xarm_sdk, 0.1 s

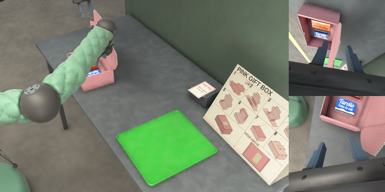R 795 -150 218, -9 34 -93, 86 51 10, 52. L 872 247 250, 1 -50 -86, 100 2 0, 40. Base. Camera 436 -1349 1077, 33 67 -66, 89 -45 -1
right.set_servo_cartesian([795.2, -150.3, 218.2, 173.8, -20.0, 122.8])
right.set_gripper_position(403)
left.set_servo_cartesian([871.8, 247.3, 249.7, -180.0, 30.3, 91.2])
left.set_gripper_position(306)
base.move(0.0, 0.0, 0.0)

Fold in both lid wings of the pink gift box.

right.set_servo_cartesian([845.1, -162.9, 250.0, 177.7, -27.2, 99.8])
right.set_gripper_position(380)
left.set_servo_cartesian([872.5, 247.2, 248.8, -179.9, 30.4, 91.2])
